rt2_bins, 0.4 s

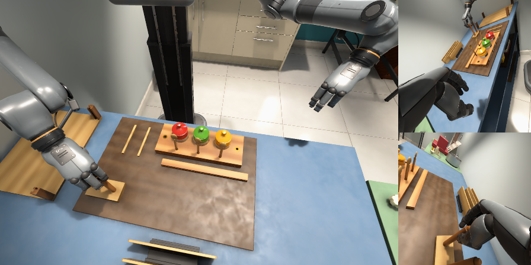R 617 -95 142, 7 8 -99, 64 76 10, 13, tips 17 30 124, 25 59 125, 6 60 125, -13 40 66. L 355 550 189, 0 1 -100, -72 70 1, 32, tips 17 -23 123, 26 -71 124, 6 -71 124, -13 -40 66. Base. Camera 785 184 631, -55 -2 -83, -4 100 0

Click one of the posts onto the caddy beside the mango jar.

0 128 128 128 128 128 128 255 128 132 127 128 126 127 128 126 127 128 128 127 128 128 128 128 128 128 171 128 128 128 128 128 128 128 128 128 128 128 128 128 128 128
